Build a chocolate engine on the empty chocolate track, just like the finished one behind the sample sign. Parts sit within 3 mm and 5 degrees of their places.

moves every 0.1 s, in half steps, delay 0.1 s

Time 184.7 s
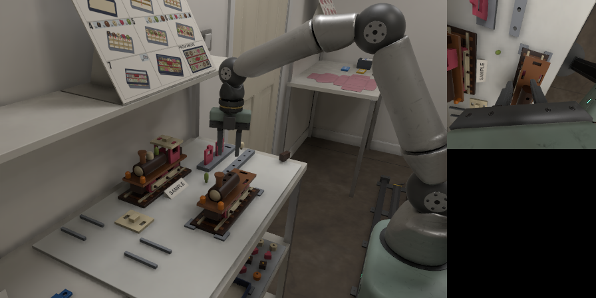C525 R508611483499600491599500486037e580518444

R519528606496526501500
R520526604495526503500
R520528604495524503500
R520528604498524501500
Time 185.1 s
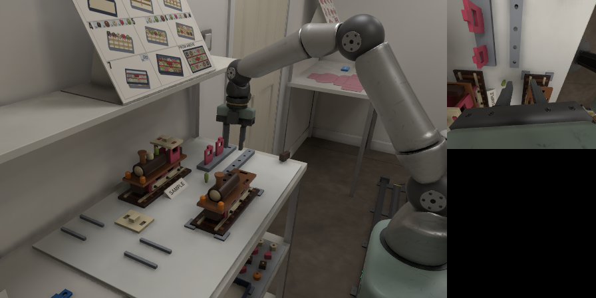C525 R512617504497599488595499469037e576524456

R520528604498524501500
R520528602495526503500
R520530604495526503500
R518530603497526503500
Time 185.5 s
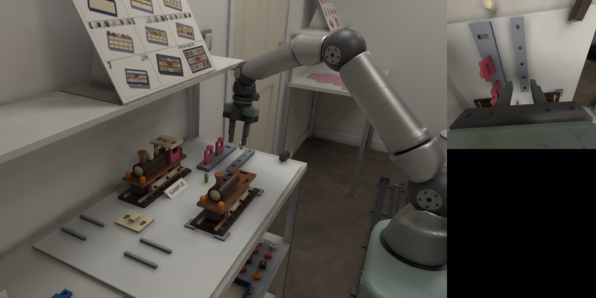C525 R517622526493599486588499452037e573534470

R518530603497528505500
R518532603497532505500
R517532597497534505500
R514528578497534505500
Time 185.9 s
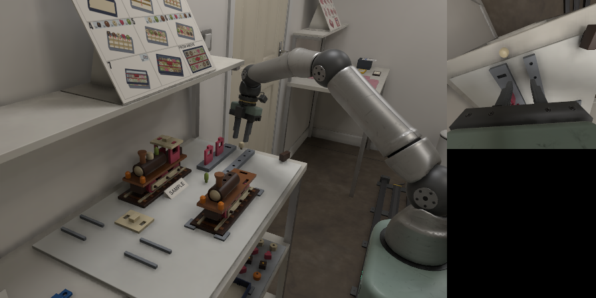C525 R521630552486598484573500432037e573549485

R509522556497530505500
R504514532497522503500
R501506515500514502500
R499502506501508502500
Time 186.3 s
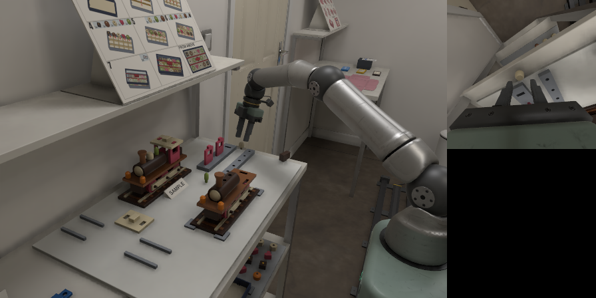C525 R524635565480597485556499417037e575560494

hold
R500500498500500500500
hold
R500500500
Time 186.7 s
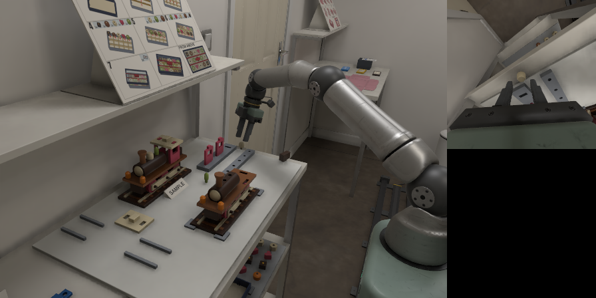C525 R524635566478597486553500415037e575560494

hold
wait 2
R498510500
R498522500
R496528499
